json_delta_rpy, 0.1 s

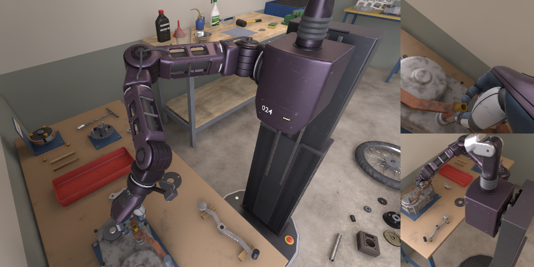R 569 -91 970, 0 6 -100, 99 -15 -1, 7, tips 12 25 104, 14 53 105, 6 37 54, -8 34 49, -18 33 44. Base. Camera 614 199 1490, -52 -54 -66, -72 70 -1

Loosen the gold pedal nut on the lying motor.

{"arm": {"rotation": {"roll": -0.1, "pitch": 0.0, "yaw": -12.2}, "grip": 0.11, "middle": {"middle_x": 0.0, "middle_y": -0.7, "middle_z": 1.8}}}
